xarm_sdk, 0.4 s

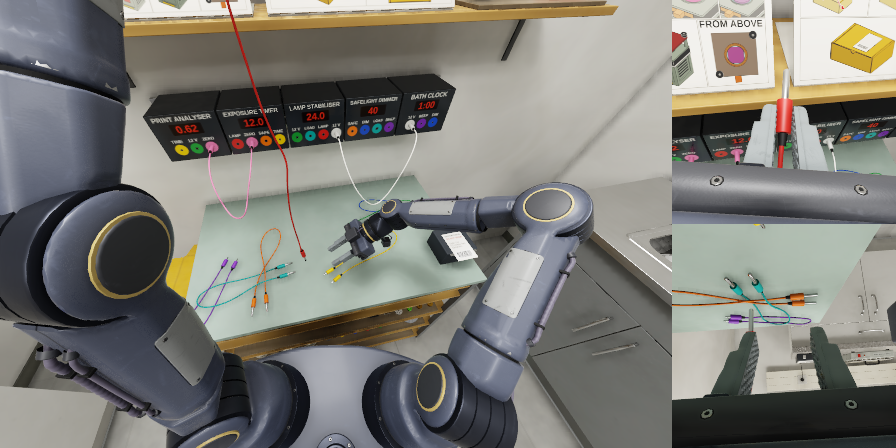R 423 5 145, -20 76 -62, -97 -25 0, 42. L 538 156 754, 91 0 -43, 0 -100 0, 12. Base. Head 0 50. Camera 50 0 740, 64 0 -77, 0 -100 0
right.set_servo_cartesian([422.5, 4.7, 144.7, 180.0, 52.0, -75.3])
right.set_gripper_position(326)
left.set_servo_cartesian([537.8, 155.9, 753.9, -179.8, -64.8, -0.2])
left.set_gripper_position(94)
base.move(0.0, 0.0, 0.0)
head.move(0.0, 49.9)

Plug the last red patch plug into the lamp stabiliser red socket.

right.set_servo_cartesian([422.6, 4.8, 144.7, 180.0, 52.0, -75.3])
left.set_gripper_position(0)
